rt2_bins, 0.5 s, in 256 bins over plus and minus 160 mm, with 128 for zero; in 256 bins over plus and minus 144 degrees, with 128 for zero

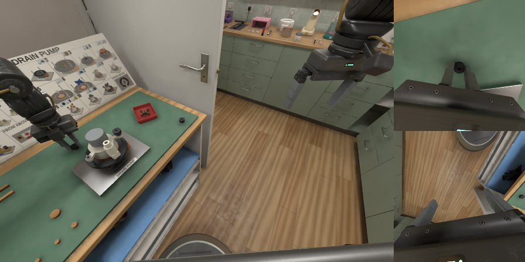R 425 -318 1125, 0 0 -100, 0 100 0, 110. L 504 456 894, 0 0 -100, 50 -87 0, 24. Camera 129 -5 1359, 67 -4 -74, -6 -100 0

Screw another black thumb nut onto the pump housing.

0 128 128 128 128 128 128 0 115 111 168 128 128 150 212
